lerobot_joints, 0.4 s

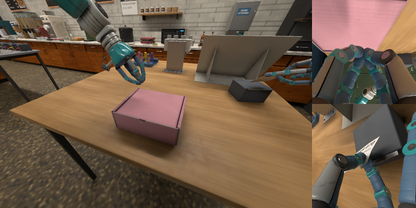R joints 81 76 -120 83 -110 -17 44, 602 -445 1001, 78 35 -51, -53 -4 -84, 0, tips 0 -5 123, 80 0 120, 0 4 123, -76 0 122. L joints 105 35 -134 77 7 42 30, 514 96 1002, -10 -59 -80, 80 43 -41, 0, tips 0 6 123, 9 0 124, 0 -6 123, -9 0 123. Torso joints 540. Base. Head 5 36. Camera 164 8 1150, 81 7 -58, 9 -100 0
{"right_j1.pos": 80.6, "right_j2.pos": 76.1, "right_j3.pos": -120.4, "right_j4.pos": 82.8, "right_j5.pos": -110.4, "right_j6.pos": -17.3, "right_j7.pos": 44.2, "right_grip.pos": 0, "right_thumb_x.pos": 0.0, "right_thumb_y.pos": -4.8, "right_thumb_z.pos": 122.8, "right_index_x.pos": 80.3, "right_index_y.pos": 0.0, "right_index_z.pos": 120.4, "right_middle_x.pos": 0.0, "right_middle_y.pos": 3.8, "right_middle_z.pos": 122.9, "right_ring_x.pos": -75.5, "right_ring_y.pos": 0.0, "right_ring_z.pos": 121.9, "left_j1.pos": 105.2, "left_j2.pos": 35.1, "left_j3.pos": -134.0, "left_j4.pos": 76.7, "left_j5.pos": 6.7, "left_j6.pos": 42.2, "left_j7.pos": 29.8, "left_grip.pos": 0, "left_thumb_x.pos": 0.0, "left_thumb_y.pos": 5.7, "left_thumb_z.pos": 123.1, "left_index_x.pos": 8.6, "left_index_y.pos": 0.0, "left_index_z.pos": 123.8, "left_middle_x.pos": 0.0, "left_middle_y.pos": -5.6, "left_middle_z.pos": 123.5, "left_ring_x.pos": -8.6, "left_ring_y.pos": 0.0, "left_ring_z.pos": 123.4, "t1.pos": 540.1, "forward.pos": 0.0, "left.pos": 0.0, "turn_left.pos": 0.0, "pan.pos": 5.1, "tilt.pos": 35.5}

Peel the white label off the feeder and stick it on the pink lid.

{"right_j1.pos": 77.6, "right_j2.pos": 78.8, "right_j3.pos": -111.8, "right_j4.pos": 94.2, "right_j5.pos": -75.9, "right_j6.pos": -10.7, "right_j7.pos": 5.8, "right_grip.pos": 0, "right_thumb_x.pos": 0.0, "right_thumb_y.pos": 6.4, "right_thumb_z.pos": 115.9, "right_index_x.pos": 84.3, "right_index_y.pos": 0.0, "right_index_z.pos": 117.7, "right_middle_x.pos": 0.0, "right_middle_y.pos": -12.3, "right_middle_z.pos": 112.5, "right_ring_x.pos": -75.2, "right_ring_y.pos": 0.0, "right_ring_z.pos": 122.1, "left_j1.pos": 104.9, "left_j2.pos": 35.0, "left_j3.pos": -133.9, "left_j4.pos": 76.5, "left_j5.pos": 6.7, "left_j6.pos": 42.2, "left_j7.pos": 29.7, "left_grip.pos": 0, "left_thumb_x.pos": 0.0, "left_thumb_y.pos": 1.0, "left_thumb_z.pos": 120.9, "left_index_x.pos": 2.0, "left_index_y.pos": 0.0, "left_index_z.pos": 120.5, "left_middle_x.pos": 0.0, "left_middle_y.pos": 1.0, "left_middle_z.pos": 120.1, "left_ring_x.pos": -1.8, "left_ring_y.pos": 0.0, "left_ring_z.pos": 120.4, "t1.pos": 541.9, "forward.pos": 0.0, "left.pos": 0.0, "turn_left.pos": 0.0, "pan.pos": 5.1, "tilt.pos": 35.5}
